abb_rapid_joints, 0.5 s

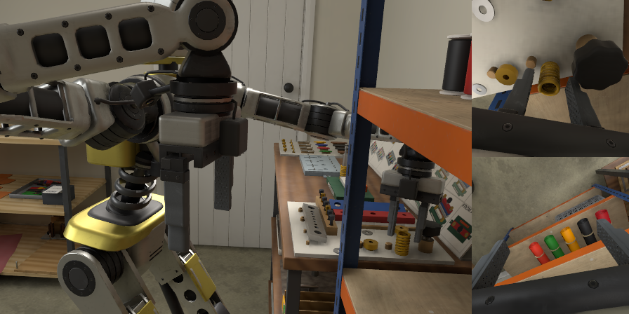R joints 27 103 -6 121 -69 102 -151, 291 -391 221, 0 0 -100, 0 100 0, 110. L joints 76 16 -72 64 -100 92 121, 540 59 53, -4 -15 -99, 96 -27 0, 41. Torso joints 342. Base. Camera 464 -788 399, -31 92 -24, 94 33 2
T_ROB_R: MoveAbsJ [27.4,103.0,-6.4,121.0,-68.6,101.9,-150.6], vmax, fine, tool0;
T_ROB_R: g_MoveTo 110.0;
T_ROB_L: MoveAbsJ [76.3,15.5,-72.4,64.5,-100.3,91.7,121.0], vmax, fine, tool0;
T_ROB_L: g_MoveTo 40.6;
Set_torso [342.3];
Set_base [0.0,0.0,0.0];

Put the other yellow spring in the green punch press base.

T_ROB_L: MoveAbsJ [76.0,15.6,-72.5,64.6,-100.5,91.4,121.4], vmax, fine, tool0;
T_ROB_L: g_MoveTo 0.5;
Set_base [-0.1,0.0,0.0];
